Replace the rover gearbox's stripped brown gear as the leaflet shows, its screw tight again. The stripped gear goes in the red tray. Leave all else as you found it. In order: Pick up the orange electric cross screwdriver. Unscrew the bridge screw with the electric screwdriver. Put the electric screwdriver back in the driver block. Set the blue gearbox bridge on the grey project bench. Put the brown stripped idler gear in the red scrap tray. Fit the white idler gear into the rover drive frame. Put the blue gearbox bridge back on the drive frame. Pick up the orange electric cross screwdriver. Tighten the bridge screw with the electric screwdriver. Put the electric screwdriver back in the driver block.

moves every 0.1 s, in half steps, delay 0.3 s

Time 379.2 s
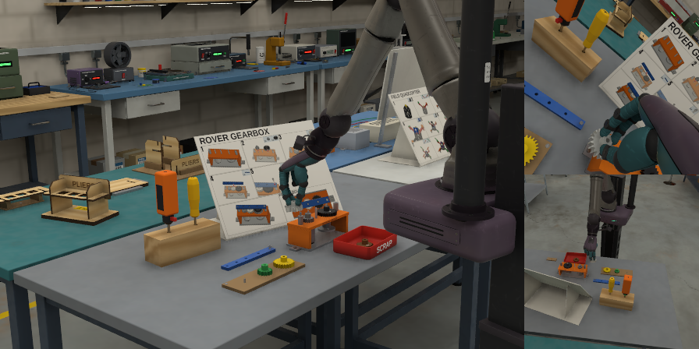C514 R517625691500600500425500566006t515535625i525557626m505555625r490543556l478542551e576498646

R552514577t504512496i497489496
R534524550
R519524525
hold
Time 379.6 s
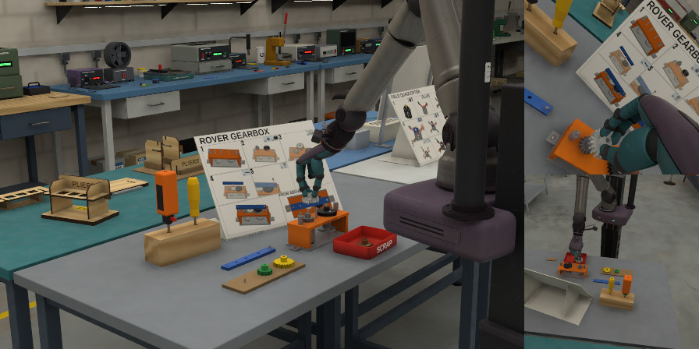C514 R527625708500600500425500566006t515535625i525557626m505555625r490543556l478542551e590504656

hold
hold
hold
hold
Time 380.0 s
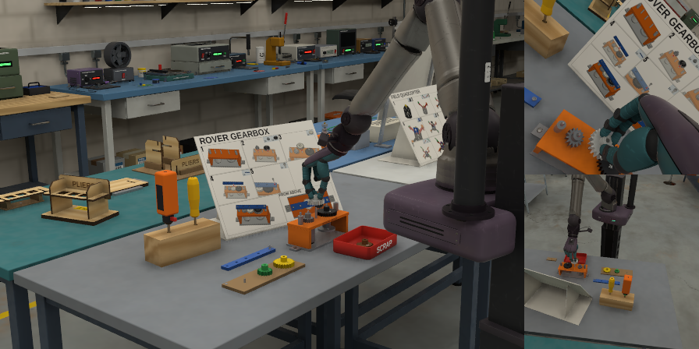C514 R529629711500600500425500566006t515535624i525557626m505555625r490543556l478542551e593507660

hold
R499498497
hold
Rm501498499
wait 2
R503504497502502507500
